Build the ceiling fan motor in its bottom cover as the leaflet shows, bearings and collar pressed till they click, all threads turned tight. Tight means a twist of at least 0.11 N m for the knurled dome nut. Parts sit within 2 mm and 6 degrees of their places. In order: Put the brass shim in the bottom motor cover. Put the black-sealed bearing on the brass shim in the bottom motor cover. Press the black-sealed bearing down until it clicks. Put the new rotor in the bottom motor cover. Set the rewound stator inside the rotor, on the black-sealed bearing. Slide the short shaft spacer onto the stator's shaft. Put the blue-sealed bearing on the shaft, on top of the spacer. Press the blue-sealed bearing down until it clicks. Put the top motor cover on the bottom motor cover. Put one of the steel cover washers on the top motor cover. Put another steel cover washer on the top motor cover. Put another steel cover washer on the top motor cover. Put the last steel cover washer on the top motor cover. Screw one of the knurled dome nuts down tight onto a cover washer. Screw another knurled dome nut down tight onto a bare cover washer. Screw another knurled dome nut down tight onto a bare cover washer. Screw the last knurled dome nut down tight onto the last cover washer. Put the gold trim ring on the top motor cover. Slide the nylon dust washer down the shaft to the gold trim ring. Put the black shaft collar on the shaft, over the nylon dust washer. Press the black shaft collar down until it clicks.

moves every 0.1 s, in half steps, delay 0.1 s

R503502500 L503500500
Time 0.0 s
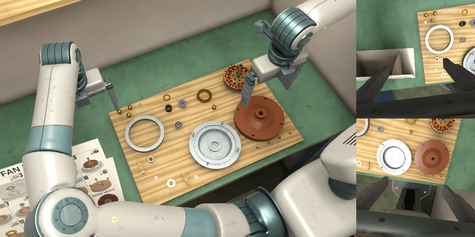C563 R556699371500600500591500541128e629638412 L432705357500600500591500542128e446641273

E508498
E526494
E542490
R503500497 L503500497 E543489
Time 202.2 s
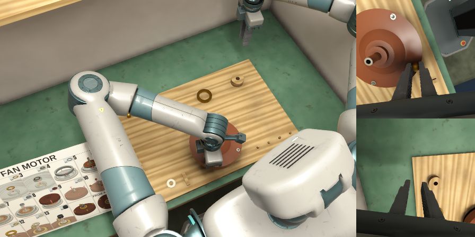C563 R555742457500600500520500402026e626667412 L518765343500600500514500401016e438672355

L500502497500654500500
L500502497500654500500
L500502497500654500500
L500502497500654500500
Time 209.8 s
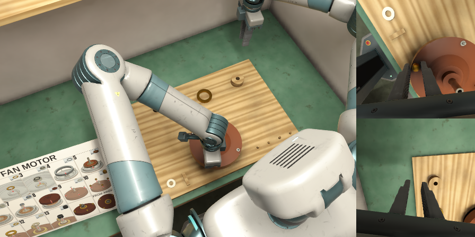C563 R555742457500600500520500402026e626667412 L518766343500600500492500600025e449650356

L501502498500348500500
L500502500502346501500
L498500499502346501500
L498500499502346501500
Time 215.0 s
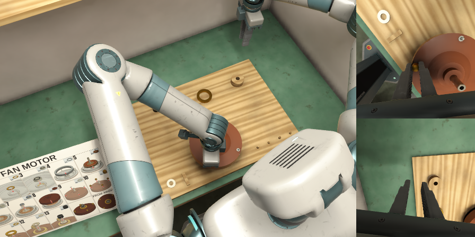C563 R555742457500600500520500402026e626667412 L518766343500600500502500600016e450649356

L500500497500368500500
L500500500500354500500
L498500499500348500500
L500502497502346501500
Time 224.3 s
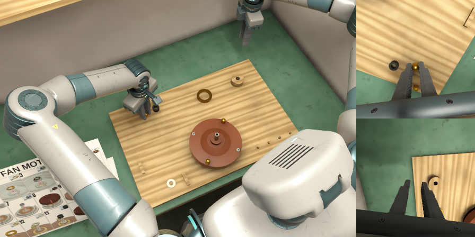C563 R555742457500600500520500402026e626667412 L463764388500600500447500415016e413655333

L596474459500450500500e549462532
L597476457500450500500e549466532
L598474459498450499500e553468532
L597476457498450499500e558466533
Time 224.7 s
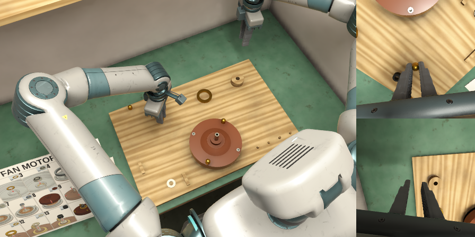C563 R555742457500600500520500402026e626667412 L476760383499600500468500405016e420649338

L594476461498450499500e560466533
L592478461500450500500e559470532
L584482465501450498500e554476528
L574486468501452498500
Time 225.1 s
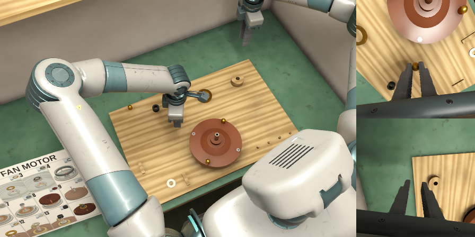C563 R555742457500600500520500402026e626667412 L493756376500600500498500400016e430644343

L560496473500460500500
L547504478500472500500
L531506486
hold
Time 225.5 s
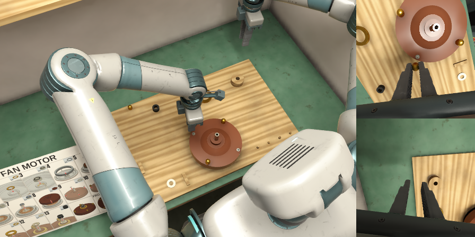C563 R555742457500600500520500402026e626667412 L504754372499600500521500402016e438641347

hold
L501502496
hold
hold
L498518496
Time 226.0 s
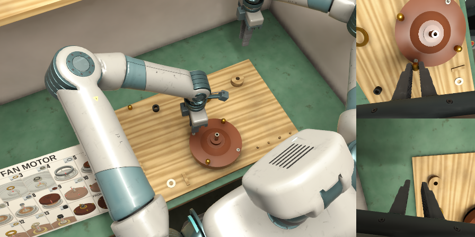C563 R555742457500600500520500402026e626667412 L506755371500600500524500403016e439641348

L498534496
L498544496
L498540499
L498534499
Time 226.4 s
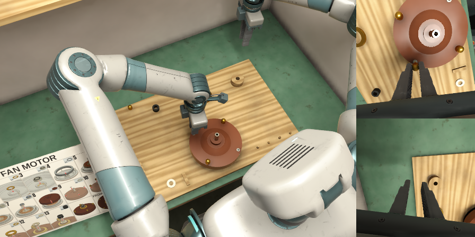C563 R555742457500600500520500402026e626667412 L506759371500600500524500403016e439644349

L500528497
L500524497e501512506
L500520497e504510505
L500514497e500506503
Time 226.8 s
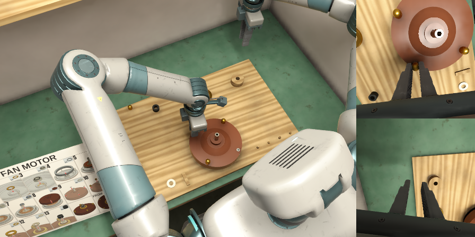C563 R555742457500600500520500402026e626667412 L506763371500600500524500403016e440647351

Le499504502
L500504497
hold
hold
L500504497500546500500
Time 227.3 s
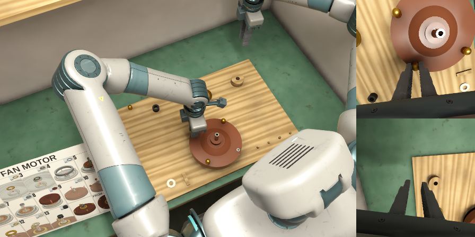C563 R555742457500600500520500402026e626667412 L506765371500600500524500403016e440648351

L500504497500592500500e497506500
L500504497500630500500
L500504497500646500500e497508500
L501504496500652500500
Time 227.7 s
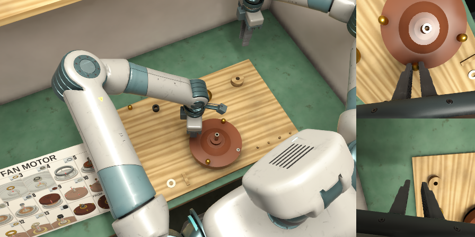C563 R555742457500600500520500402026e626667412 L506765371500600500488500401016e440648351

L501504496498654499500e493510500
L501504496498656499500
L499504494500656500500e497508500
L499504494500656500500
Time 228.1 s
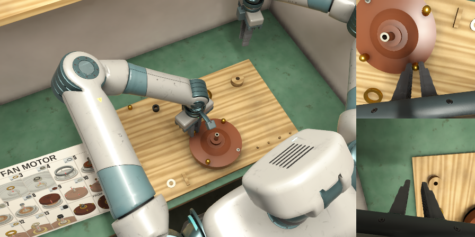C563 R555742457500600500520500402026e626667412 L506765371500600500419500441016e439650351

L499504494500656500500
L499504494499656502500e493508500
L498504493499656502500
L498504493499656502500e497504500
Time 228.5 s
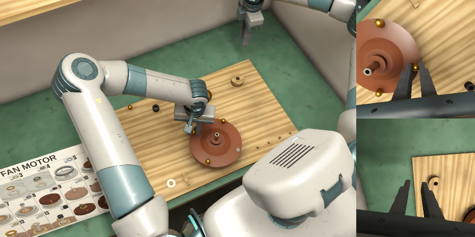C563 R555742458500600500520500402026e627667412 L506765371500600501402500521016e438651351

L496504495499648502500
L496504495499608502500
L496504495499564502500
hold
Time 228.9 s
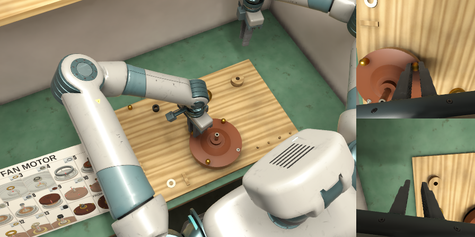C563 R555742457500600500520500402026e627667412 L506765371500600500446500584016e437651351

hold
hold
hold
L500500497500500500500
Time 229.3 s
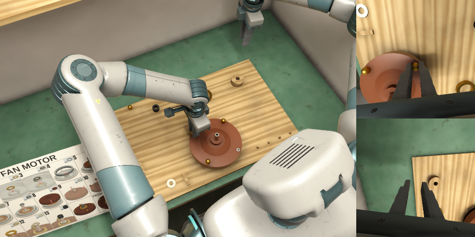C563 R555742457500600500520500402026e627667412 L506765371500600500456500590016e437652351

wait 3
L498502496499454502510
L495504496499406502509e502500501
L495504496500368500500
L497502498500354500500e503494500
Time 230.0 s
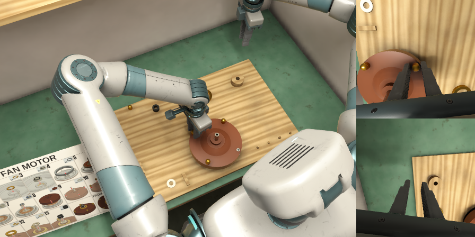C563 R555742457500600500520500402026e626667412 L506765371500600500440500580025e438652351

L500500497500348500500
L500500497500346500500
L500502497500346500500e504496501
L500502497500346500500
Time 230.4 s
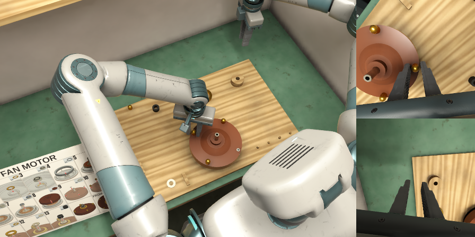C563 R555742457500600500520500402026e626667412 L506765371500600500401500513025e438651351

L500502497500346500500
L500500497500346500500e504494501
L500500497502346501500
L500500497502346501500
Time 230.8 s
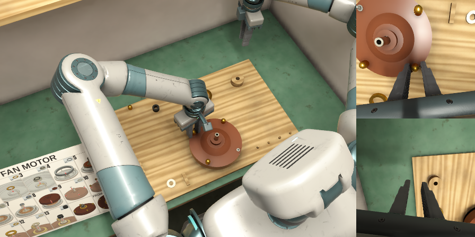C563 R555742457500600500520500402026e626667412 L506765371500600500418500443025e438651351

L500502497500346500500e509494502
L500502497500346500500
L498502499500346500500
L501500498500346500500e504494501
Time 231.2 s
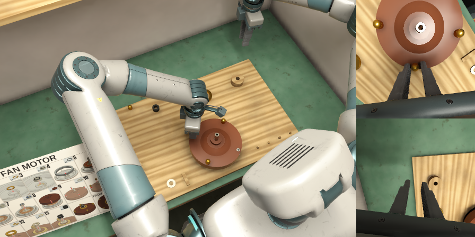C563 R555742457500600500520500402026e626667412 L506765371500600500497500400025e439649351

L501500498500346500500
L500500497500346500500e507492500
L500502497500346500500
L500502497500346500500e507492500
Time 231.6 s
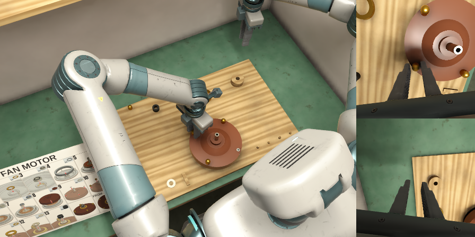C563 R555742457500600500520500402026e626667412 L506765371500600500572500431025e440648351

L500502497500346500500
L500500497500346500500e509490502
L498500499500346500500
L498500499500362500500
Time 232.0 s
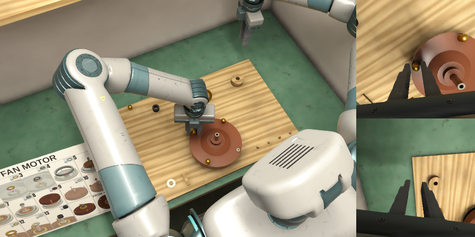C563 R555742457500600500520500402026e626667412 L506765371500600500600500508025e441647351

L500502497500440500500e503496500
L500502497500530500475
L501502498500602500500
L501500498500636500500e493508500
